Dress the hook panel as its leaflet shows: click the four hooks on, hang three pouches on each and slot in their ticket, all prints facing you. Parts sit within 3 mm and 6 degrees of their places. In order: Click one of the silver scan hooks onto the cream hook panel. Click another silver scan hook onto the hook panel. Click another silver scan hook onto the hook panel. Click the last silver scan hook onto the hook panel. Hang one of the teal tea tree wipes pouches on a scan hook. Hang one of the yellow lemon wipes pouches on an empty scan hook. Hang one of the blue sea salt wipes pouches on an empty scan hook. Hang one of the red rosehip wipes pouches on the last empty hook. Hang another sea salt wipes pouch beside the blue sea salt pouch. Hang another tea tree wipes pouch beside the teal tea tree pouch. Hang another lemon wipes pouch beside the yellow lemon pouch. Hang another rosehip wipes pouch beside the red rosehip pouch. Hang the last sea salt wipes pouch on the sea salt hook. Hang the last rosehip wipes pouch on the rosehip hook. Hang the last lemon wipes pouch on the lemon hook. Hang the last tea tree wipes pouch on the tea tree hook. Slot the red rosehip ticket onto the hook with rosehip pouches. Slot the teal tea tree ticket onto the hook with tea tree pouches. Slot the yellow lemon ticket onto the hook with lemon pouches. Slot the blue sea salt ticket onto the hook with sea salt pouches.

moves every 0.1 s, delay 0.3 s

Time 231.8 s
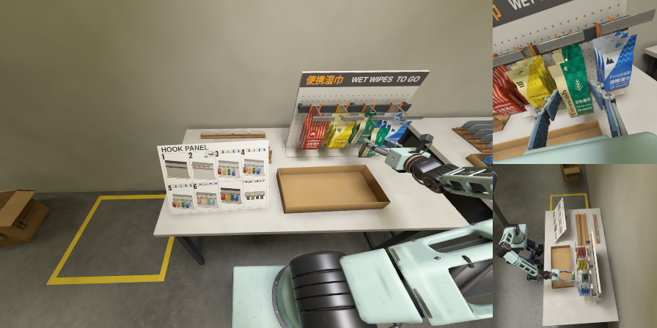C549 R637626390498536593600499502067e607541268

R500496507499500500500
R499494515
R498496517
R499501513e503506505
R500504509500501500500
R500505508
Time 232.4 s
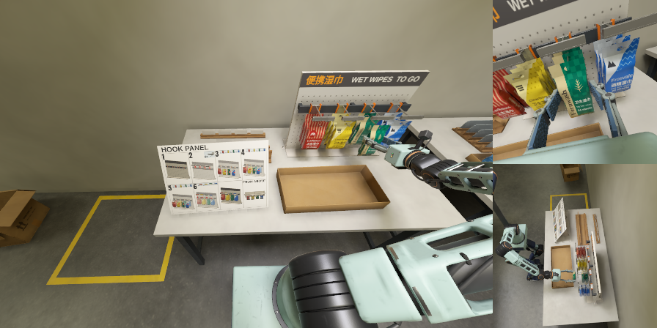C549 R637624393498536593600499502067e606540271

R500503509502500500500
R500503509504500500500
R500502509505500500500
R500501509505500500500
R500501508505500500500
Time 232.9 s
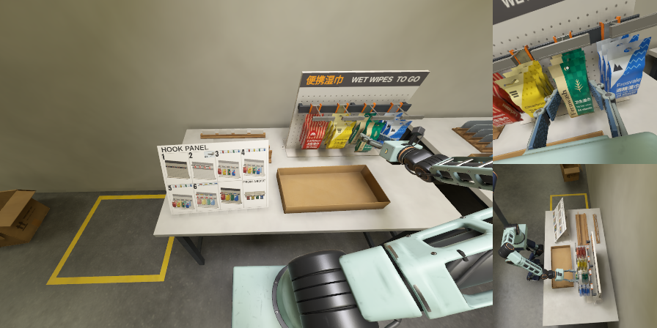C549 R637626399499536593600499502067e608544274

R500501507504500500500
R500500504
R500500502501500500500
hold
hold
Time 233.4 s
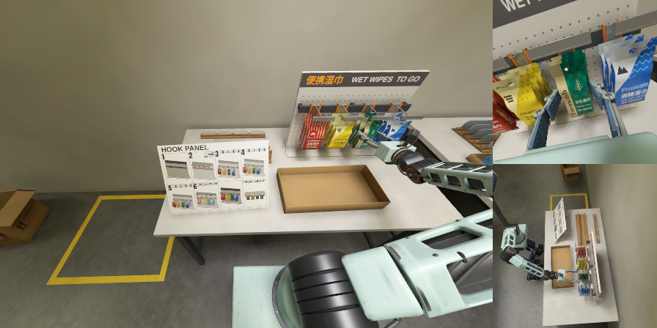C549 R637627404498528596600499502067e612551275

hold
R500499500500500500520
hold
hold
hold
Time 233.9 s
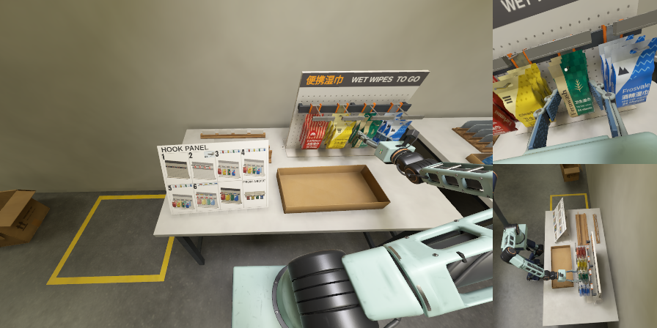C549 R637627404498527596600499502067e612552275

R500500498
R500498489
R500494480
R500489475
R500483475
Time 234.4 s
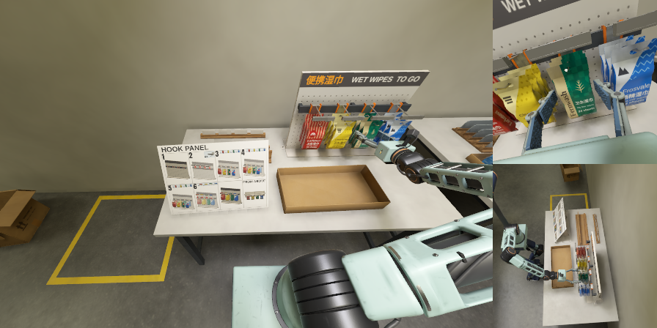C549 R637627404498527596600499502087e612551275

R500472481
R500460488
R500451490e476466489
R499448490e473467490
R500450491e473469492
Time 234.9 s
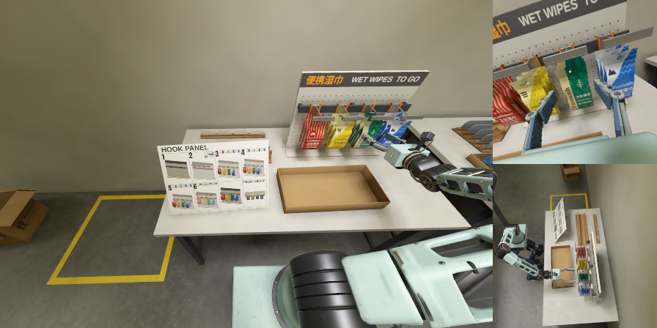C549 R637621393499527596600499501087e608542266

R500457493
R501470494
R501479496
R500490498
hold
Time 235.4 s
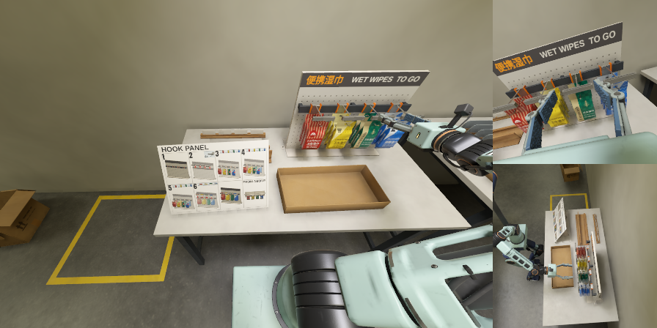C549 R637592387499527596600499502087e594524262

hold
hold
hold
hold
R501500500
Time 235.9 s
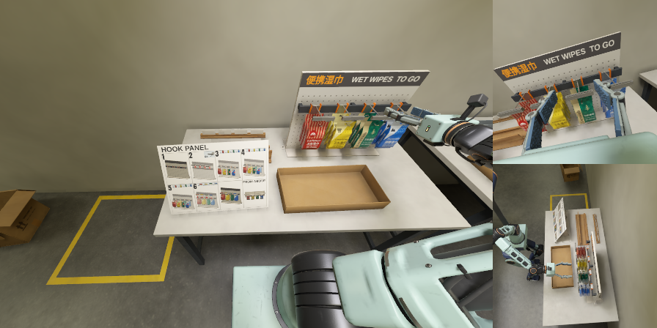C549 R637586386499527596600499502087e590521261

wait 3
B501501500
B504505500
B508511500
B511518500
B514523501
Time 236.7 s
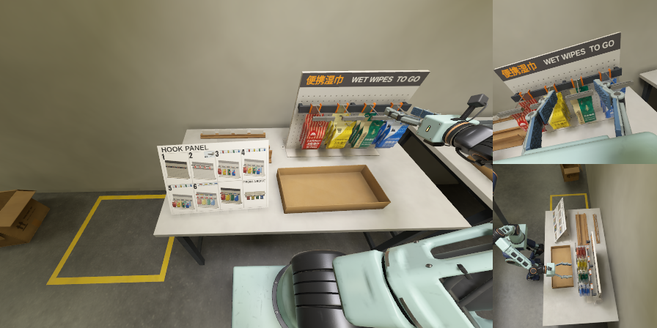C549 R637586386499527596600499502087e591521261

B517526501
B520529501
B521532500
B523535500
B523536501
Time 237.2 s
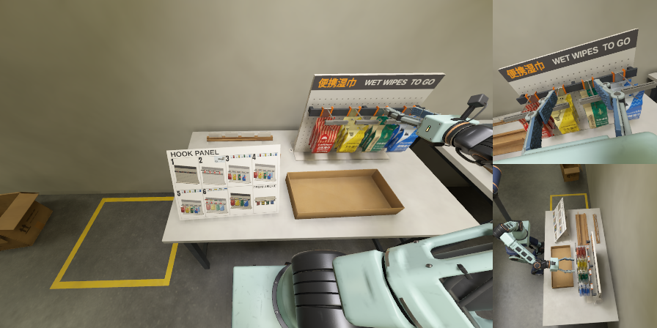C549 R637586386498527596600499502087e592521260

B523535501
B522533501
B520530501
B518528500
B515524500
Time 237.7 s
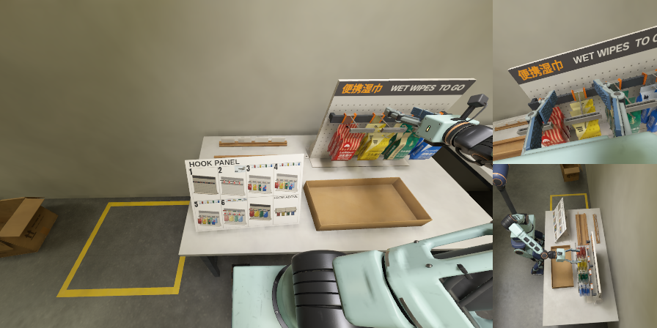C549 R637586386499527596600499502087e591521261

B513519500
B509514501
B505508500
hold
hold
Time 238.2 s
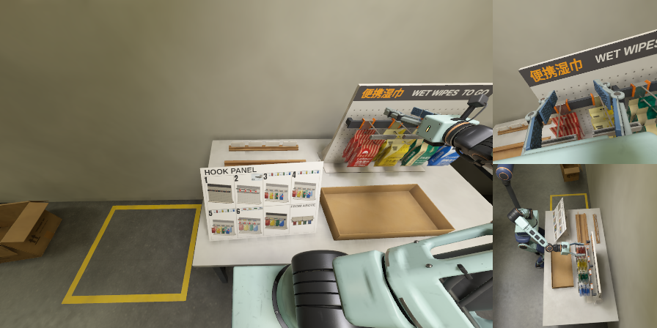C549 R637586386499527596600499502087e592521260

hold
hold
R497497489
R493495477
R479496474499500500500
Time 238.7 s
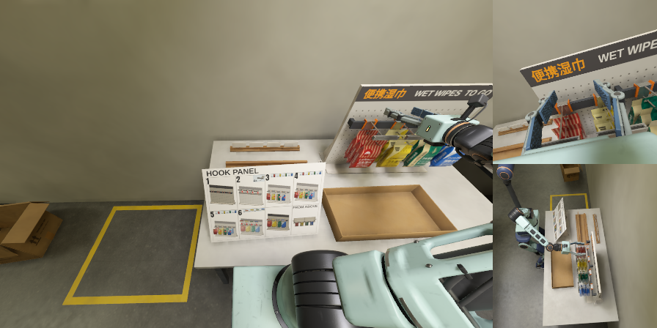C549 R637586386499527596600499502087e590521261

R465501480498499500497
R450507492496498500500
R441512504494498500500
R438517515492499500500e471485511
R437519521491499500500e475488514
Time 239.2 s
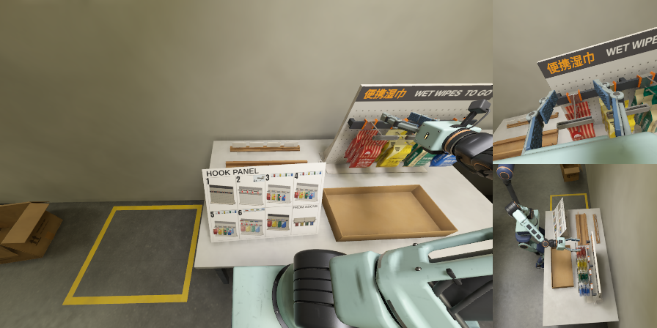C549 R626586376498529596600499502084e581514257

R439521523490499500500e478491518
R442522525489499500500e483494519
R442523528487499500500e488497521
R444523529486500499500e492500525
R445523530486500499500
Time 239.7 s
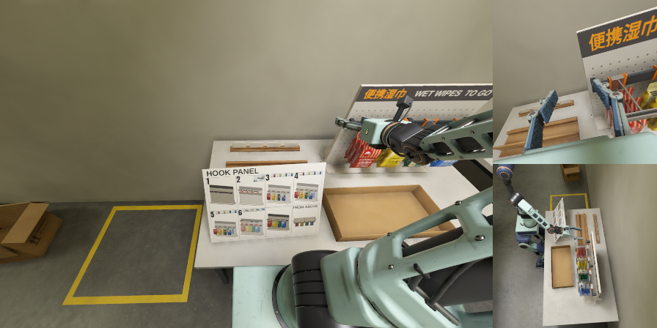C549 R595594384497542591600499503084e566506264

R447523528485500500500
R448524528484499500500
R449525528484500499500
R450526529483500499500e493517550
R446528531481500499500
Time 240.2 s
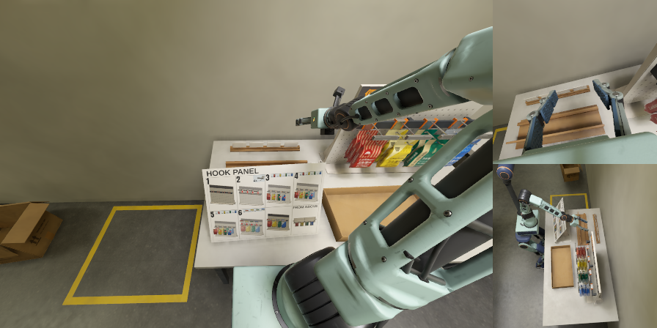C549 R562608402497566575600500504084e561506279

R448531532480500500500
R449533532479501500500
R454535529479501499500
R458536527481500499500
R464538524483501499500
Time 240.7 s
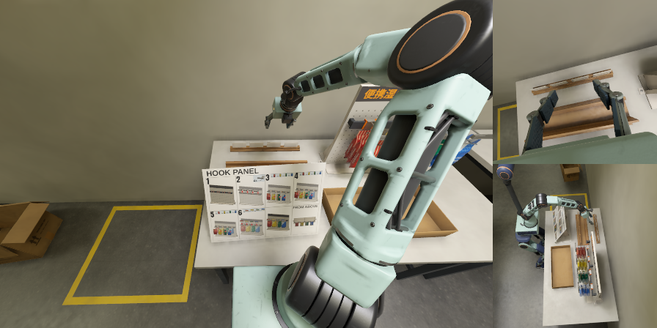C549 R534624419498588547600500503084e559519308

R472539521486501500500
R481535516491500500500
R492526509496500500500
R498514505499501500500
R500505502
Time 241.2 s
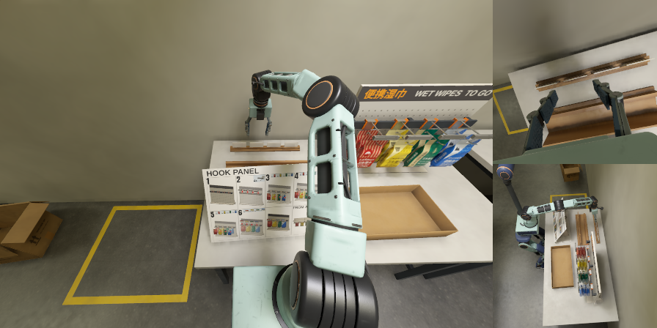C549 R514645432499599514600500502084e545552340

R500501501
hold
hold
hold
R505511503
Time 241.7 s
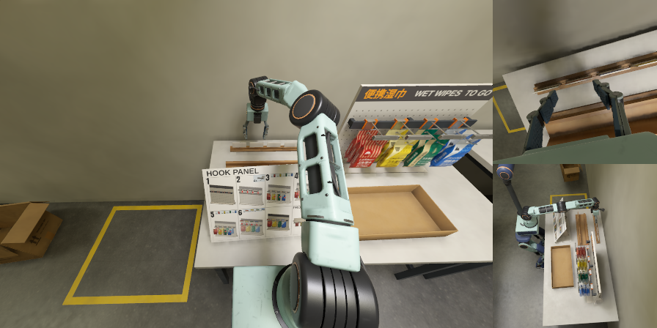C549 R512651434500599512600500501084e540561345

R508521505
R507527505
R504525504
R502522503
R501517503
R500510501500501500500
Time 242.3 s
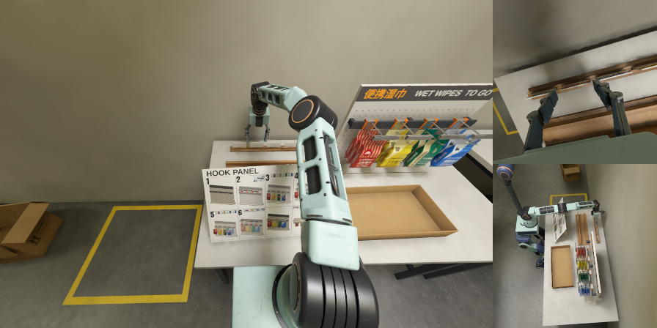C549 R515658435500599512600500501084e541566346

R499503501
hold
R500500500500500500491
hold
hold
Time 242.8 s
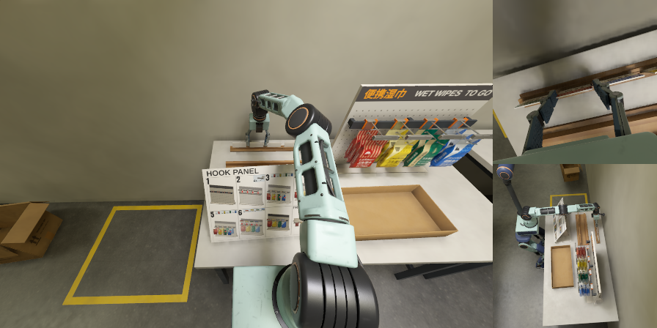C549 R516666437500599512600500500084e540572347

hold
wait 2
R499491500
R500481499
R504471497501500499500
R509467493
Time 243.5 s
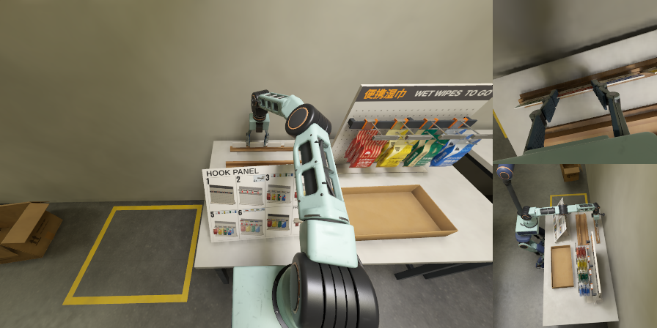C549 R516666437500599512600500500077e540572347

R521471483503502497500
R534479472504503495500
R545483463505503494500e527444467
R549486460506503494500
R550488458505503494500
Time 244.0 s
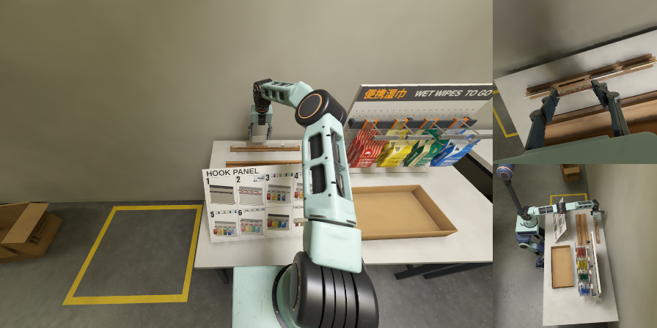C549 R518653434501599514600499500077e545558342

R551489457504503493500
R551489458504503493500
R551489458504502493500
R551489458504502492500
R551489459504502492500
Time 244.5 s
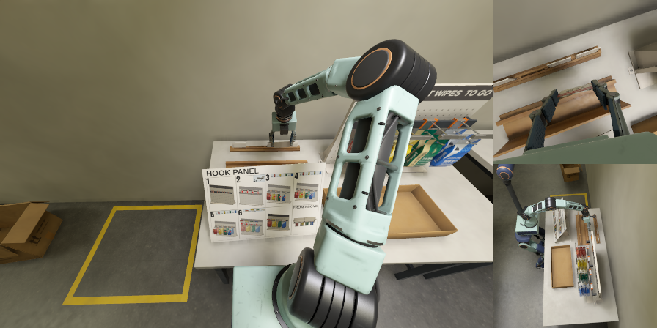C549 R544644414514596525599488493077e557530322

R552488459503501492500
R552487459503500492500
R552487459503500492500
R551487460502500492500
R552486461501499491500
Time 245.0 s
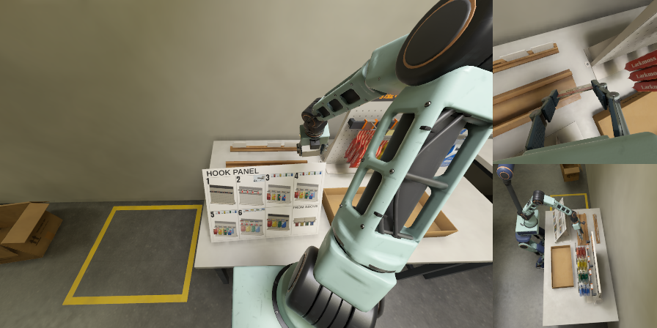C549 R572638390528590533596475488077e556513301

R551486461501498491500
R552484460500497491500
R551483461499496491500
R552482461498495490500
R552481462497494490500
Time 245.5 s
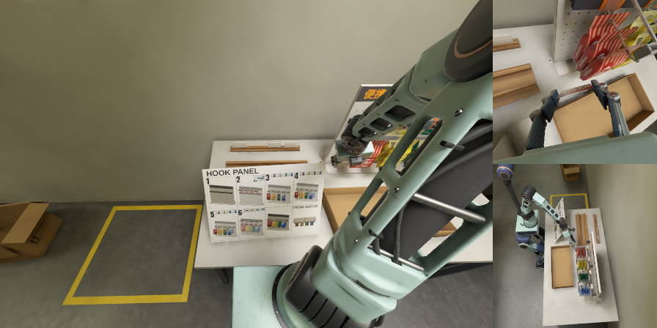C549 R603629365542582539591459489077e551505285

R552479462495492490500
R551476463493490489500
R549473465490486488500
R548469468487482487500
R542468474483479488500
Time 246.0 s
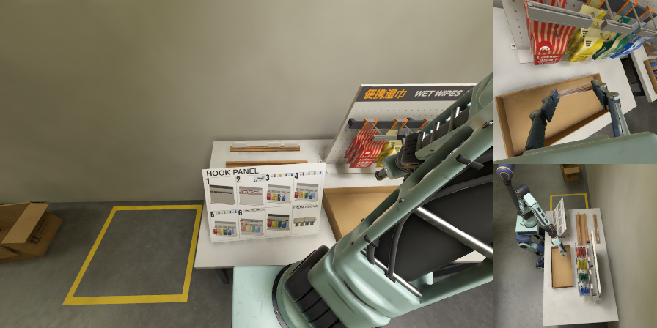C549 R629620346550577540584446499077e551502273

R534468479481477489500
R524470486480475491500
R516471492479473492500
R508473499478472493500
R502475504479472494500
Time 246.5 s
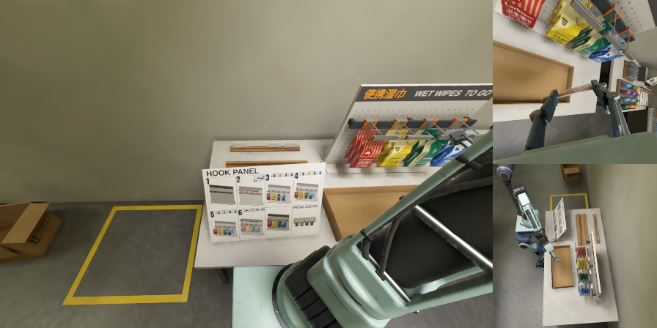C549 R655602327552576539561435545077e550502270

R497477509480471496500
R493479511481471497500
R490481514482470498500
R487482516482470499500
R484483519482469499500
